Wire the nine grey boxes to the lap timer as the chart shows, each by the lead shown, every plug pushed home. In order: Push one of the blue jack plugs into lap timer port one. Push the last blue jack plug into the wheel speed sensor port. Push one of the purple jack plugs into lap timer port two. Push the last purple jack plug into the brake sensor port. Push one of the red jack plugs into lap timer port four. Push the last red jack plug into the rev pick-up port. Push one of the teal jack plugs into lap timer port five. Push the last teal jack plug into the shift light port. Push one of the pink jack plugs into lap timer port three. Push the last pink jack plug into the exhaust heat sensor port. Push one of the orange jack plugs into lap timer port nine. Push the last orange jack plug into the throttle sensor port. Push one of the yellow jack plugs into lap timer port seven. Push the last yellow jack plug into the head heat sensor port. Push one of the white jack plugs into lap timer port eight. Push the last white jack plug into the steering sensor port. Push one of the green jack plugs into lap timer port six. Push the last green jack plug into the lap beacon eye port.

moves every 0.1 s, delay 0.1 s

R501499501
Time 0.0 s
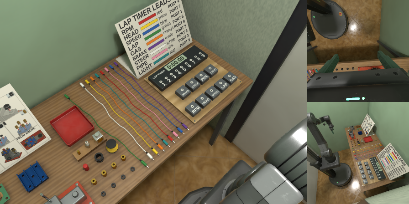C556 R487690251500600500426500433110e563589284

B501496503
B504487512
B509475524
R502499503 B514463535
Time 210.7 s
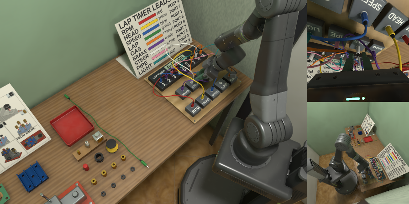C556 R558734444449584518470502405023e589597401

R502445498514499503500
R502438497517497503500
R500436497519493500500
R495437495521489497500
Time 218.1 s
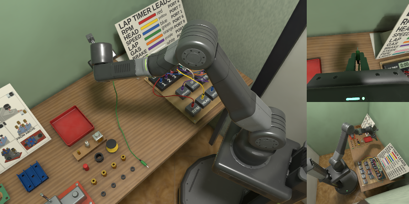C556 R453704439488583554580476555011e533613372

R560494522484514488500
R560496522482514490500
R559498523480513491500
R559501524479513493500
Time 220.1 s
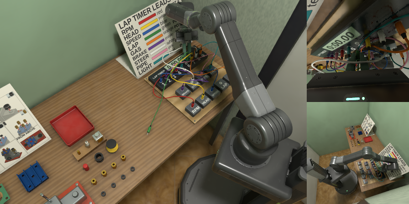C556 R548736477509574433599500513011e562644439

hold
hold
hold
hold
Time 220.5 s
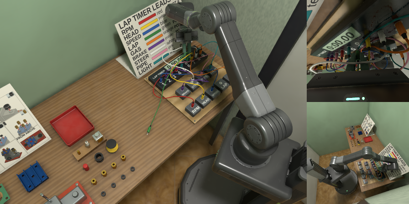C556 R548736477508574433599500513011e562644439

hold
hold
R501494499503500501500
R501489499506500501500
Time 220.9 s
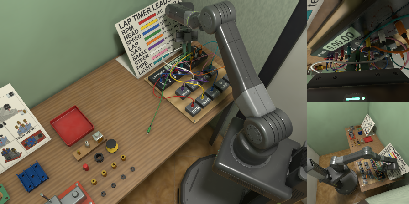C556 R548736477509574433599500513011e562644439

R499487501507500501500
R497490505506500500500
R497494510504500500500
R496498513
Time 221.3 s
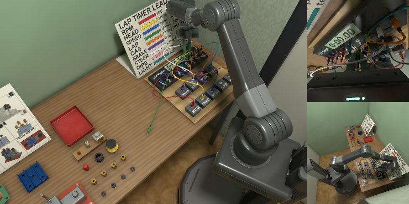C556 R548732478507579440599501513011e563638435

R497506511
R498513507
R500514503
R501514499
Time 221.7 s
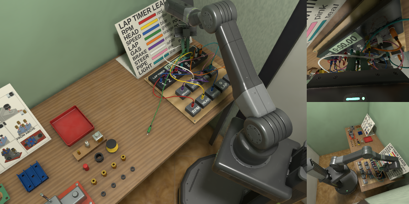C556 R546735484508581441599500513011e562643438

R501509495499500500500
R502503492497500500500
R504500489496500500500
R505499487495500499500
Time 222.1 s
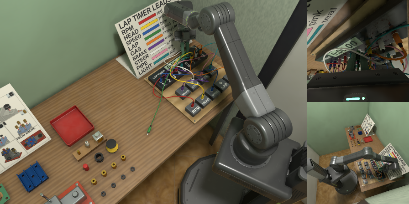C556 R546739483508580440599500513011e562646439

R504498487495500499500
R503498489495500499500
hold
hold
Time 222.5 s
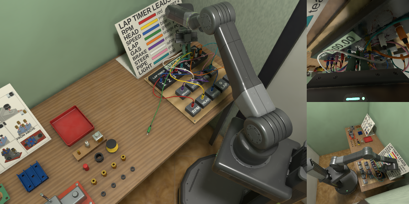C556 R548739478509575434599500513011e562645439

hold
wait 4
R500500498
R500501498
R501503499
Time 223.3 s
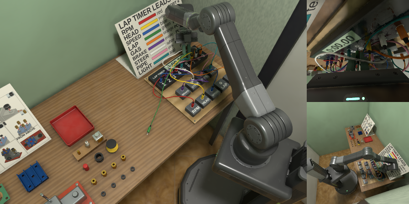C556 R548739477509574433599500513011e562646440

R501504499
R500504499
R500506498
R501506498
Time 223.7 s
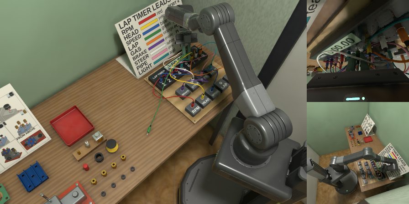C556 R548741478509574433599500513011e562647440

R501506498
R501507498
R500508498
R500508498
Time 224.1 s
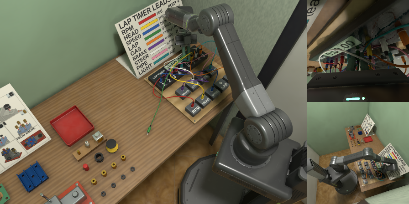C556 R548742478509574433599500513011e561648441

hold
hold
R500499498
hold
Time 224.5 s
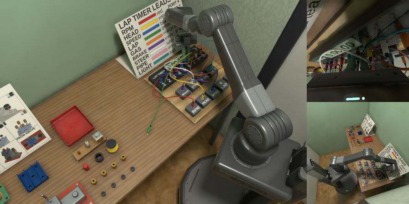C556 R548743478509574433599500513011e561649441

hold
hold
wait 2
R501500498500500501515
R501500498500500501509
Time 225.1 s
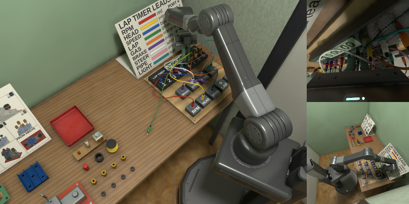C556 R548743478509574433599500513011e561648441

hold
hold
R501497501501500500500
R500492504503500500500
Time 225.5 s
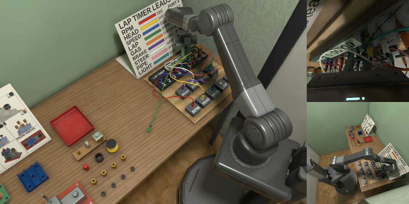C556 R548743477508574433599500513020e561648441

R499486508505500501500
R498480512508500501500
R499473512508500501500
R500464506507500502500
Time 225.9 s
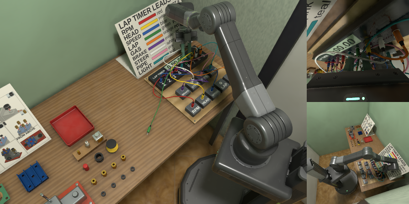C556 R548738481508579439599500513020e562644439

R500454502507502503500
R500443501509504503500
R499437501510510502500
R499436499511519501500
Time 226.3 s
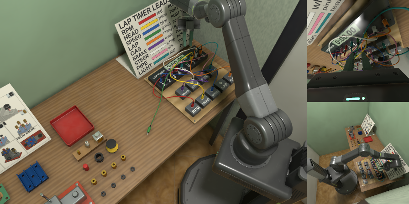C556 R548718484503586449599503510020e567629431

R496438493510526500500
R491441483507529499500
R485451470503531499500
R480464458498532498500
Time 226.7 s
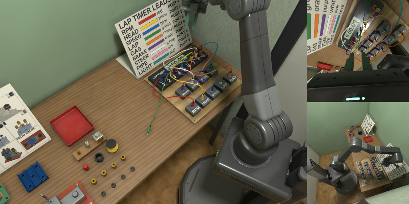C556 R545691481487592464596504474020e575610415

R477477451493532497500
R476490449490531496500
R477497449488531494500
R478499451487531494500
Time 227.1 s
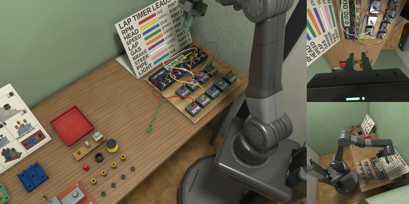C556 R535680461474591467573496431020e579597396

R478500452487531494500
R479501452486530493500
R479501452485530492500
R478500453484530492500
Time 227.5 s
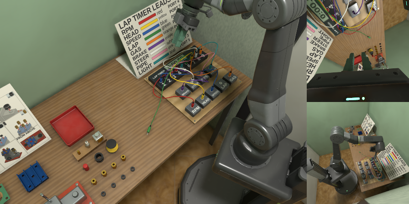C556 R526680439467587463532474409020e581591383

R479500454484529492500
R479501454483528491500
R479501453482527490500
R478502452482527489500
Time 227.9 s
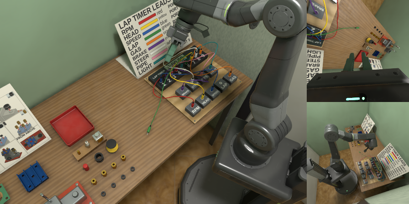C556 R516681418460582459485450415020e584588373

R478507452481526488500
R479514453479524486500
R481523459479524483500
R484532467479523481500
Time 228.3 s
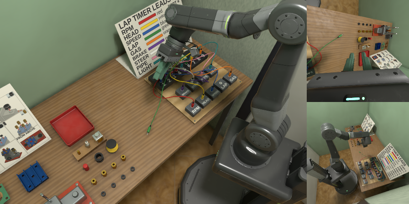C556 R506684397458577452445436446020e583587367

R489539476480522479500
R493544485481522478500
R496547491482523478500
R499550496484523478500
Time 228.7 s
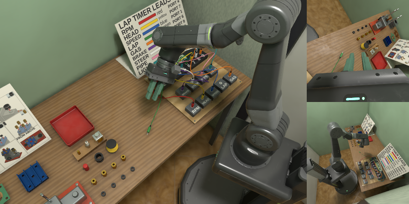C556 R501701386464574443414450489020e570592373

R501554498485521478500
R501558499486517479500
R501556500489511483500
R501550500493505488500
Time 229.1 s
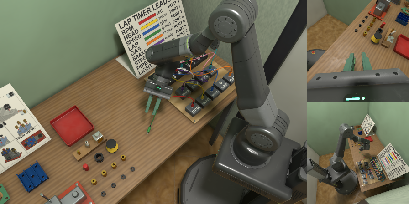C556 R500726385470571436405483527020e552604386

R501540499496501493500
R501529499497500496500
R501518500498500498500
hold
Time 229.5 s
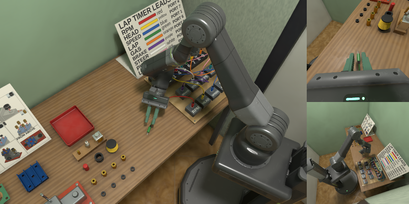C556 R500744385476568431405499532020e539618396

hold
R501499499
hold
R500504498
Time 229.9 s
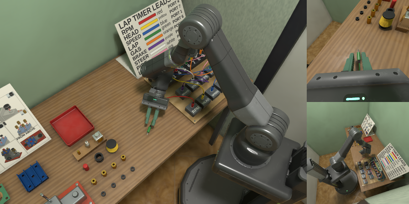C556 R501746385477568430405500532020e538619397

R499511496500499500500
R498516495
R498517495
R500513496
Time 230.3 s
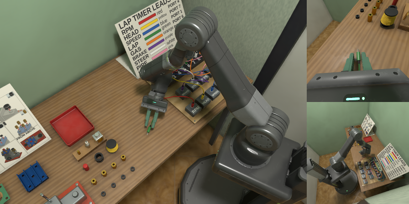C556 R500751383477568430405500531020e535623398

R500509497
R500505498
hold
hold
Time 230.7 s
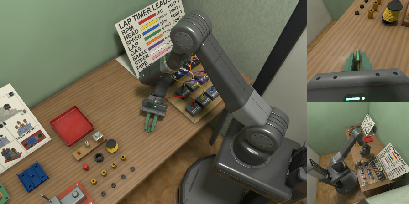C556 R499755382477568430405500531020e532626398

R501501499501500500480
hold
hold
hold
R499501499500500500500
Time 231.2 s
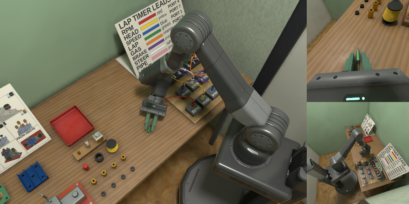C556 R500755382478568430405500530015e532626398

hold
hold
R500501499
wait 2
R500490499501500501500
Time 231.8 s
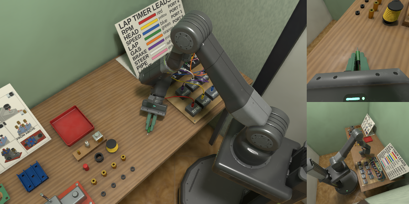C556 R500755382478568430405500530011e532626398

R500477499503500504500
R501463499505498509500
R501452500507496514500
R504444502511493520500
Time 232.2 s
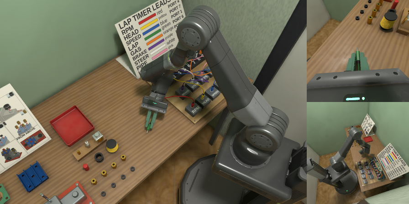C556 R499746382474569433405492529011e538618394

R508440504515491526500
R517442510519492528500
R528449516521494527500
R537461522522496525500
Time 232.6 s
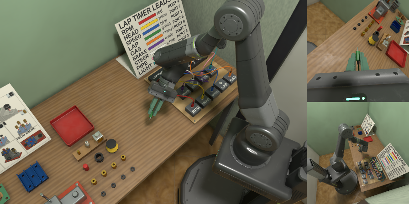C556 R503720385455570445413453512011e562597382

R542473526523498522500
R545483527524500517500
R545490527525502514500
R544494526526502511500
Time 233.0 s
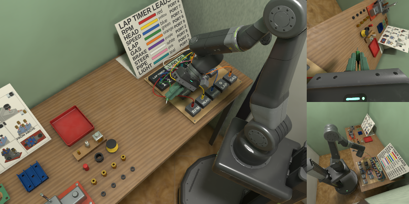C556 R521707396433566468434426487011e586588372

R544496527527503508500
R544496527529503505500
R543496526530503502500
R543496526530504498500
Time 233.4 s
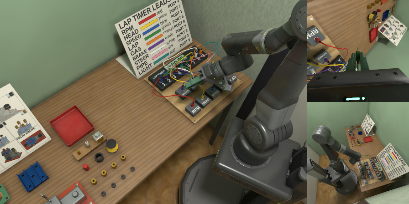C556 R541704408422563498443429458011e598585364

R544496527530504495500
R545496528530504492500
R546496530530504489500
R547498531528504486500
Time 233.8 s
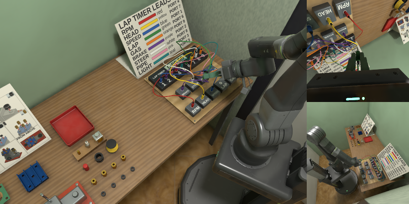C556 R561702420427561531437458435011e603584356

R549502532524504484500
R547513533518502483500
R542527532511499484500
R529543527503496486500
